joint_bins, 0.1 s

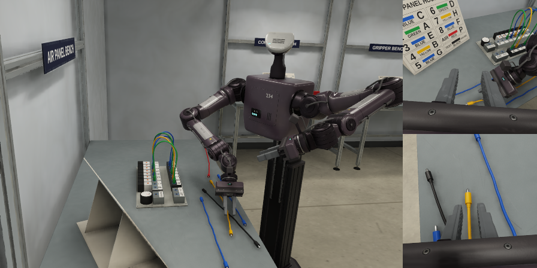R joints 64 13 -97 90 -22 -35 -94, 491 179 65, 46 57 -68, 77 -63 0, 21. L joints 13 113 -27 111 -4 47 -95, 498 311 346, 44 -76 -47, -87 -50 0, 33. Torso joints 770. Base. Camera 1356 973 742, -63 -72 -30, -76 65 5

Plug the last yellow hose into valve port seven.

126 123 126 120 132 129 126 49 128 128 128 128 128 128 128 77 128 128 128 128
